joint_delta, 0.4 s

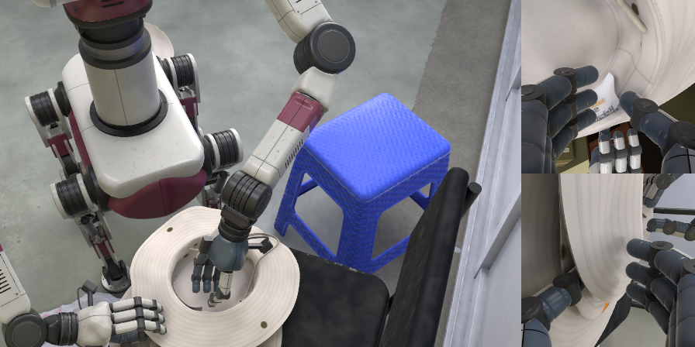R joints 66 23 80 30 -1 -60 -132, 626 -129 555, 16 90 -40, 7 39 92, 30, tips 0 -24 145, 23 25 146, 0 24 147, -23 24 147. L joints 70 21 93 75 62 43 49, 613 -2 577, 20 -43 -88, 96 -7 26, 19, tips 0 20 145, 23 -17 147, 0 -17 146, -23 -18 147. Torso joints 121. Camera 1187 -165 1651, -58 27 -77, 41 91 1

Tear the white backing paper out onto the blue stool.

R504488499513502522504488t500505500i500493500m500493500r500493500 L496497500495493496508501t500500500i500501500m500500500r500500500
